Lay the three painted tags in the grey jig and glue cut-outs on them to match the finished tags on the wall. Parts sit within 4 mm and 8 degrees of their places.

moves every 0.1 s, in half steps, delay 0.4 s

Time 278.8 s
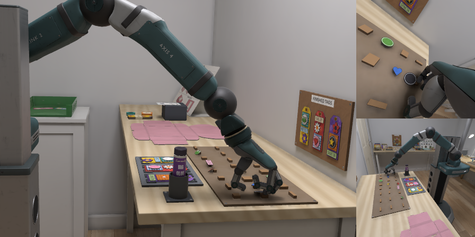C510 R545579479490599501599510486025t516519606i517574607m506543574e451471488

R499494508
R499490504t500495503i499506504
R495480507499498502500t499492506i498508506
R492474514i499507505
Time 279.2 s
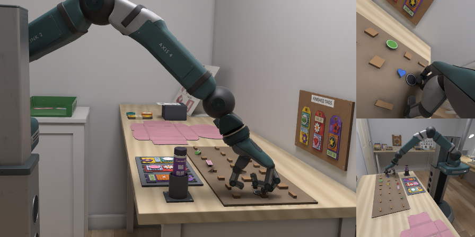C510 R545579482490599501599510488025t516519606i517574607m506543574e451471490

R487478523500496504500
R486486527500496506500t500499501
R491494518
hold
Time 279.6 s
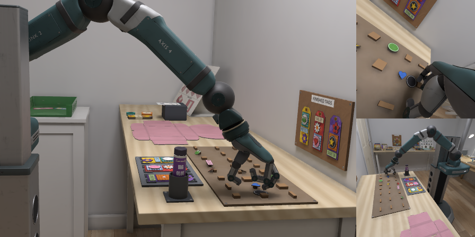C510 R544576484489599501599511489033t515513611i515581612m506543574e450469490

R499500502500500500500
R500500500
Rt501505494i501495494
R510498497500500496500t501506494
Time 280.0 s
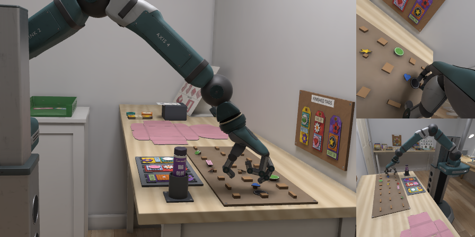C510 R542573488486599501599514491037t515511612i515582613m506543574e448466492

R519500494499500491500i501495496
R530500490499502487500t500501500i500499499m500500499
R535500487499502485500t500501500i500499500m500501500
R531500490499502487500m500501500
R522500493498500489500t500501499m500500501
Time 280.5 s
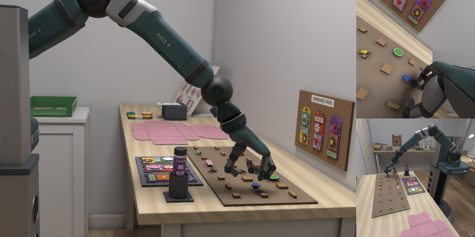C510 R543573487489599501599511491029t516516607i516577608m506543574e448466492

R512498496
hold
R501500498
hold
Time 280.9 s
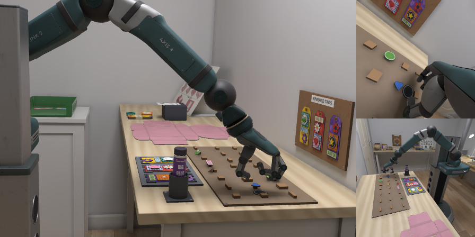C510 R550573485498600500599502490028t516517607i516576608m506544574e450469491

R500502500
R500512500
R500522500
R500526500
R500526500
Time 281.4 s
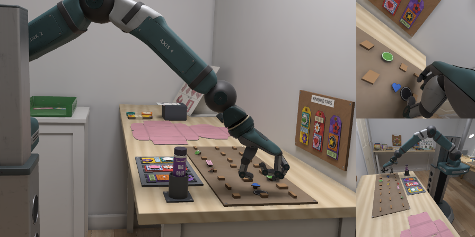C510 R551573485500600500600500490027t516518607i516576608m506544575e450470491

R500524500
R500520500
R500514500
R499510502
